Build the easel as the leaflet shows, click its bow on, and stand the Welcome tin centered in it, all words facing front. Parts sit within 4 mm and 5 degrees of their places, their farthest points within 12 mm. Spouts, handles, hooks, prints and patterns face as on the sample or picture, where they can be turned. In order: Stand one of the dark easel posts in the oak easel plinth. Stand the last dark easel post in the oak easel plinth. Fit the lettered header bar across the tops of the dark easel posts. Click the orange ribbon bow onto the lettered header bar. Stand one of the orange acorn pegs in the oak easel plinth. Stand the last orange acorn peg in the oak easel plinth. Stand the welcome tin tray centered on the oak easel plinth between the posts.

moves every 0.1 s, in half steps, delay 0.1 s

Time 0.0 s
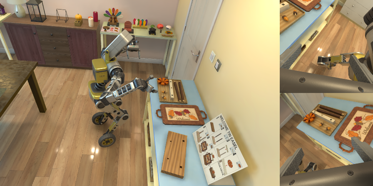C541 R542727521550560562573509433110e459740493 L506742647519563425407486465110e471762729

hold
R500496500 L500496500
R500488500e500488500 L500488500e500488500
R500476500e500476500 L500476500e500476500
R500466500e500464500 L500466500e500466500
R500456500e502458499 L500456500e502458499
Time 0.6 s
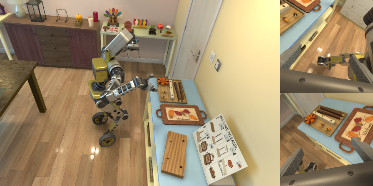C541 R542722521550560562573509433110e459735493 L506737647519563425407486465110e471757729

R500446500e504452500 L500446500e504450500
R500454500e502458499 L500454500e502456499
R500460500e500460500 L500460500e500460500
R500460500e500460500 L500460500e498460501
R500458500e500458500 L500458500e498458501
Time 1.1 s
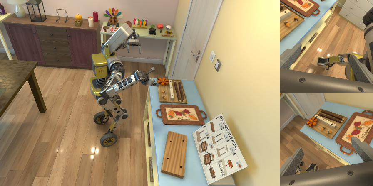C541 R542709521550560562573509433110e460723493 L506724647519563425407486465110e472745729

R500458500e498456501 L500458500e498458501
R500460500e498458501 L500460500e498458501
R500460500e500460500 L500460500e500460500
R500458500e500460500 L500460500e500460500
R500460500e500460500 L500460500e500460500
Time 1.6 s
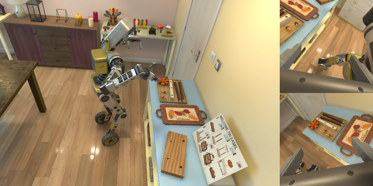C541 R542697521550560562573509433110e460712493 L506712647519563425407486465110e472733729

R500460500e500460500 L500460500e500460500
R500460500e500460500 L500460500e500460500
R500462500e500460500 L500462500e500462500
R500464500e500462500 L500462500e500462500
R500464500e498464501 L500464500e498464501
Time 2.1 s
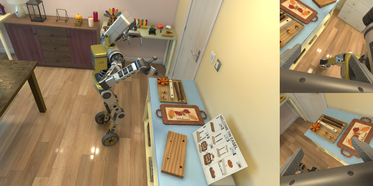C541 R542687521550560562573509433110e460701493 L506702647519563425407486465110e472722729

R500472500e496468500 L500472500e496470500
R500484500e496478500 L500484500e494482501
hold
L500500500
hold
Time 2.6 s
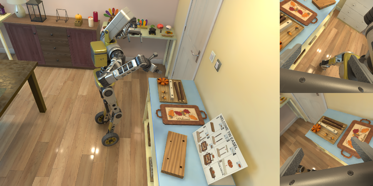C541 R542683521550560562573509433110e459696493 L506698647519563425407486465110e471718729

hold
hold
B500500498
B500500492
B500500485
B500500479
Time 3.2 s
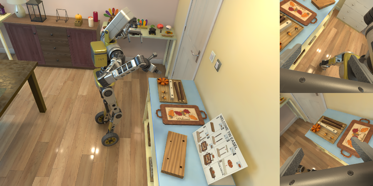C541 R539683519551560561572509431110e456696493 L507698646517563424406486467110e474718728

R499500498 B500500473
B500500466
B500500460
R499498498 B500500455
B500500450
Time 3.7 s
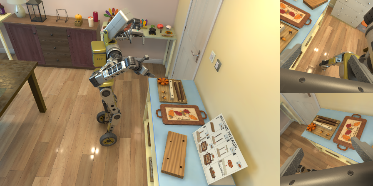C541 R526683506559560554562509422110e440696492 L511698637507563422403486480110e489718723

B500500444
L501500497 B500500439
B500500435
B500500431
B500500427
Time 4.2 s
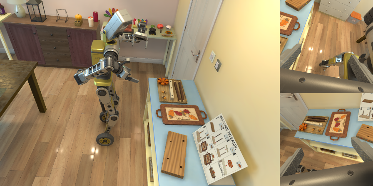C541 R499683490570560538542509410110e412696496 L515698620488563423401486504110e514718709

R497500499 B500500424
B500500422
B500500420
B500500418
B500500416
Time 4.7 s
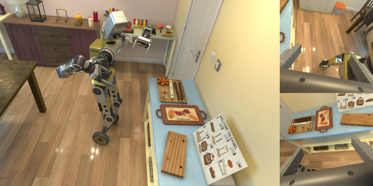C541 R460683479578560516513509401110e379696510 L514698598466563430407486533110e540718683

B500500416
B500500416
B500500416
B500500417
B500500418
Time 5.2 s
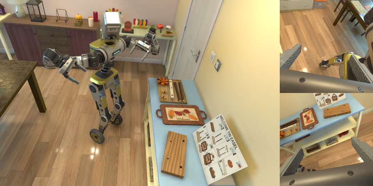C541 R421683479580560492484509402110e355696530 L507698578447563443420486558110e555718656

B500500420
B500500423
B500500426
B500500429
R502500499 B500500433
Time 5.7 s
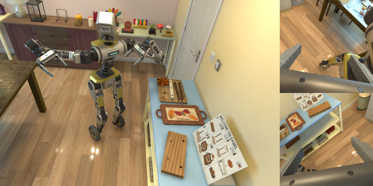C541 R380683493573560467454509412110e332696566 L493698559432563462443486581110e563718614

B500500437
B500500441
B500500446
B500500452
B500500457
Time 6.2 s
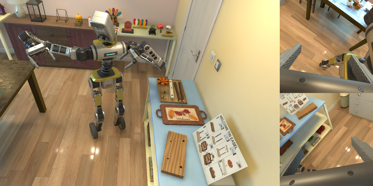C541 R356683509564560452436509424110e325696591 L481698550425563478462486591110e561718588

R502500499 L503500501 B500500463
B500500469
B500500475
B500500482
R502500499 B500500489
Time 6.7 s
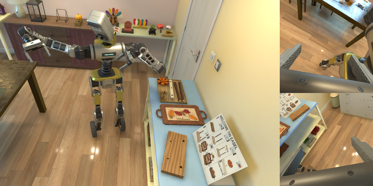C541 R346683519559560446428509431110e323696602 L474698546423563486471486595110e558718576

B500500495
B504500499
B511500500
B521500500
B530500500
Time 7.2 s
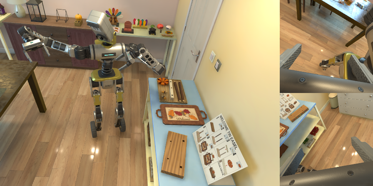C541 R346683517558560445427509432110e324696601 L475698542423563487473486595110e559718570

B539500501
B546500501
B553500501
B559500501
B563500501
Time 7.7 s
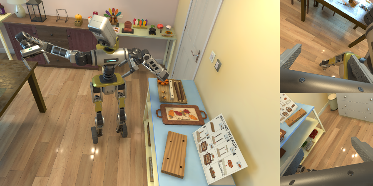C541 R355683491558560445427509432110e333696575 L483698517423563487472486595110e567718545

B566500501
B568500501
B568500501
B567500501
B566500501
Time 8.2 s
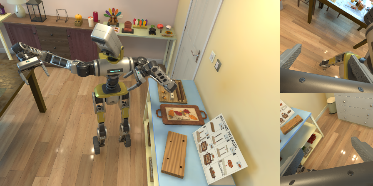C541 R367683455558560446427509432110e345696540 L495698482423563486472486595110e579718511

B562500501
B557500501
B552500501
B545500501
B537500500
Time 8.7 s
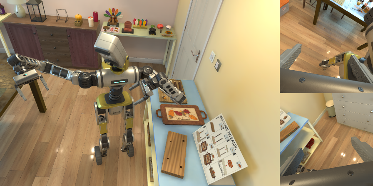C541 R376683428559560446428509431110e353696515 L505698455423563486472486595110e588718487

B528500500
B520500500
B510500501
B504500504
B502500515
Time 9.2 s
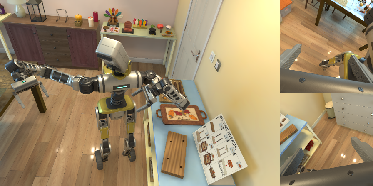C541 R381683417559560446428509431110e358696501 L509698444423563486471486595110e593718474

B505500530
R504500495 L504500498 B509501545
B512501556
B513501564
R500500500 B514501569
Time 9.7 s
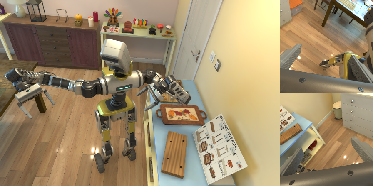C541 R401683397567560457441509420110e363696476 L522698447427563473455486588110e599718491

B514501570
R502500499 B513500566
B511500558
B509500547
R496500502 B507501533
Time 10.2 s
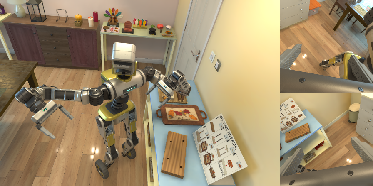C541 R432683376575560474462509408110e377696444 L538698453435563456436486575110e603718513

B504500518
hold
R496500500 L496500500 B499500501
B500500502
R501500502 B501500504
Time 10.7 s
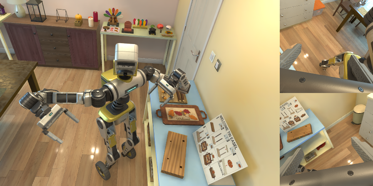C541 R436683374576560477465509407110e380696440 L540698454437563454433486573110e603718517

B501500506
B502500508
B502500509
B502500510
B502500511
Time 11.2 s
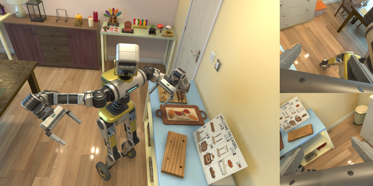C541 R441683372577560479468509406110e382696436 L542698455438563452431486571110e603718520

B502500512
B503500513
B503500515
B503500516
B503500516
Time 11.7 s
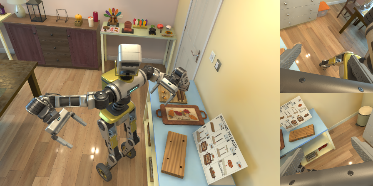C541 R449683369578560483473509404110e387696430 L546698457441563449427486567110e603718525

B503500516
B503500517
B504500517
B504500517
B503500518
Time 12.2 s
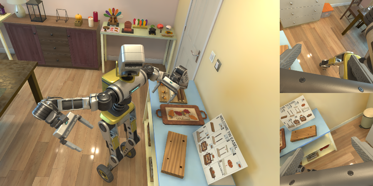C541 R459683365579560488479509403110e393696422 L550698460444563446423486563110e603718531

B503500518
B503501517
B504501517
B504500517
B503499516
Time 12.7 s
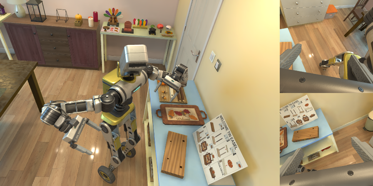C541 R469683363580560493485509401110e399696415 L554698463448563442419486557110e602718538

B502500515
B503500514
B503500513
L502500499 B502500512
B502500511
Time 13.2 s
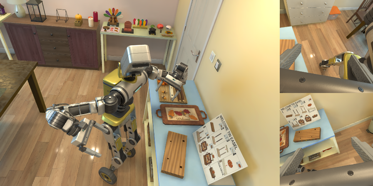C541 R477683361580560498491509401110e405696410 L556698466451563439416486553110e600718543

B502500510
B502500508
B501500507
B501500506
B501500504
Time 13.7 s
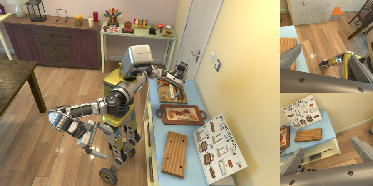C541 R482683361580560500493509401110e408696407 L558698468453563438415486550110e600718546

B501500502
hold
hold
hold
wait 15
R514510506503496501500 L511510512504500500494
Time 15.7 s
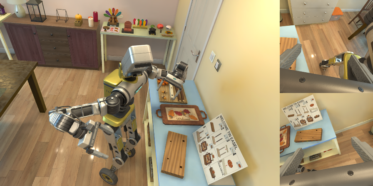C541 R483683360580560500494509401110e409696407 L558698468453563438415486550110e600718546

R533522512506490503500 L523522526509498500480
R555536519512482505500 L537536544514498497500
R569548525516478505500 L549546558520498496485
R577558530519478506500 L557552565523498497500
R579562533522480507500 L560556570525496496485
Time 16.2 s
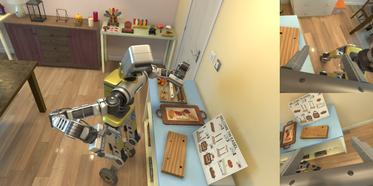C541 R496692365576562518507519402110e413696399 L567706479456571445413482546075e596720559

R576564537525482505500 L561558572525496496500e474496570
R572568539528484501500 L559558573525498496489e472484571
R568572539530488500500 L559558573527496495500e471472569
R561574538533494498500 L557558574526496493490e470468563
R554574537535500497500 L555558575526496493500e470478554
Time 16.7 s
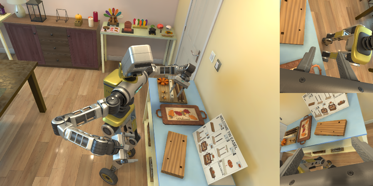C541 R514709374570557542520540411110e418696392 L582720496459582460411475539049e590717575

R547574538535504497500 L553558576526496493495e474482541
R543572534535508497500 L553558576526496493500e476484535
R537570528535510497500 L552560577526494493497
R533570519532514501500 L550560578527494491500
R528570515530518502500 L546560580527494491500
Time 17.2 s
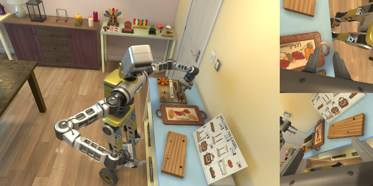C541 R528731384574537556517570430110e424698386 L598738519466592482408472528031e581712588

R525566509530522502500 L545560580527494491500
R521564505529524503500 L543560581527494491500
R517562498525524505500 L541562582527494488500
R512558493523526506500 L538562582527494488500
R511556490523528506500 L537560582527494488500
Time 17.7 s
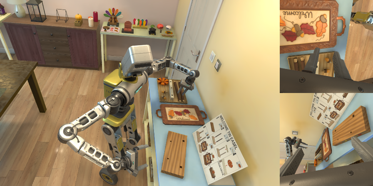C541 R533747386583526549504585448110e428699382 L609753540475597502405475517031e576710593

R511556490523528506500 L535562583525494487500
R509556491523528506500 L530562583527494486500
R508556489522528507500 L529562584527494486500
R508554489522526507500 L526562584526494484500
R506550490522524507500e534504475 L524562584526494484500
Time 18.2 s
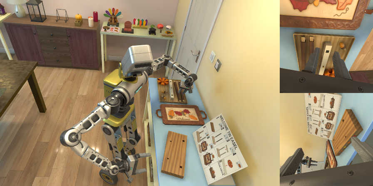C541 R536764383593522529486595472110e434703378 L618772565486595527401484505031e572709597

R504538491516518505500 L522562585526494484500
R503526494509512504500 L520562585526494484500
R503512496504508503500 L518560577521496484500
L514558565517496489500
L509548547510498493500
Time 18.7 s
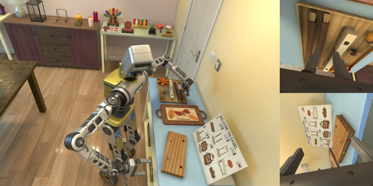C541 R537772382595523519480597484110e439704375 L624789587497588547400498498031e571711597

L503534528
L499518512502500499500
hold
hold
hold
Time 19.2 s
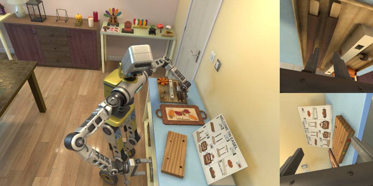C541 R537772382595523519480597484110e438703375 L625796593498586550400500497031e571713597

hold
L504514507
L506530515
L503544523500498500500
L501546524
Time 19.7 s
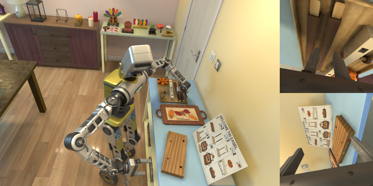C541 R537772382595523519480597484110e438703375 L625801596498586550400500496031e572716596

L500538521
L499528516
L498514510
hold
hold
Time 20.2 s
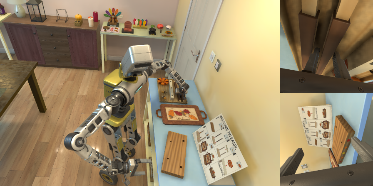C541 R537772382595523519480597484110e438703375 L625807599498586550400500496031e572719595

L502500499500500500469
hold
hold
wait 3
L499482498
L500460496
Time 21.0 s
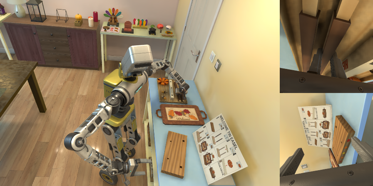C541 R537772382595523519480597484110e438703375 L625807599498587550400500496019e572718595

L501440477495500498500
L499432451488502499500
L499436426486502499500
L500444410481502499500
L501450402478504498500
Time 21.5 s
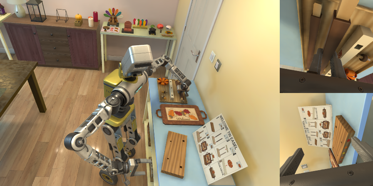C541 R537772382595523519480597484110e438703375 L625791586500591542400501497019e570710598

L500450401478504498500
L500450401480502497500
L502450400480502497500
L502450400478504498500
L500450401478504498500
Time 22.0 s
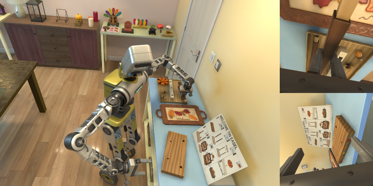C541 R537772382595523519480597484110e438703375 L626777559504597523400504500019e573711596

L500450401478502498500
L499450399478502498500
L498452397478504498500e531514468
L496454398478504498500e532516463
L495456396479504500500
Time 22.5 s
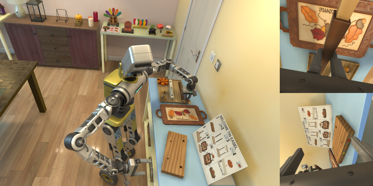C541 R537772382595523519480597484110e438703375 L625764532506600503400506502019e581716587

L492458395478504500500
L492458395478504500500
L492458395478504500500
L492460394478504500500
L489464393478504500500
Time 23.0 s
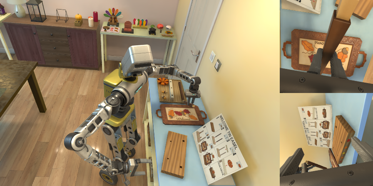C541 R537772382595523519480597484110e438703375 L623752503506598482400506504019e590722572

L487464394478504500500
L487464394476504501500
L487464394476504501500
L486466392476504501500
L483470391476506501500
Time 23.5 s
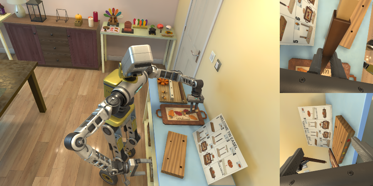C541 R537772382595523519480597484110e438703375 L620742474503592461400506507019e596724554

L481474390475506504500
L479478391473506505500
L474482391473508505500
L470486391473508505500
L468490392473508505500
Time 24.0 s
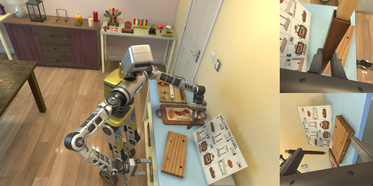C541 R537772382595523519480597484110e438703375 L614736443496580440401504512019e597727535

L466496393472508508500
L465500394471510509500
L465502394471510509500
L464504397472510508500
L467516407475508509500e467526438
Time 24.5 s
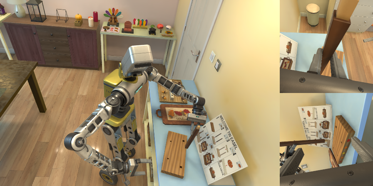C541 R537772382595523519480597484110e438703375 L604735414485561422402501520019e592732517

L472528425479508507500e466528448
L486534456
L495536482496502500500
L499524498498500501500
hold
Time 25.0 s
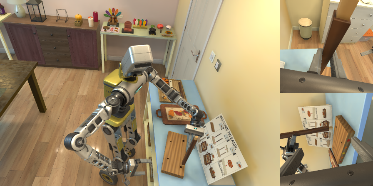C541 R537772382595523519480597484110e438703375 L599743400478551416403500525019e586738510

hold
hold
L500510500
L498520501
L497526499
L500524500
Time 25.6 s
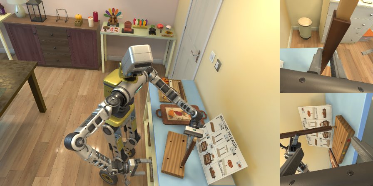C541 R537772381595523519480597484110e438703375 L599746400479550416403500525019e585739511

L500522500
L500520500
L500520500
hold
hold
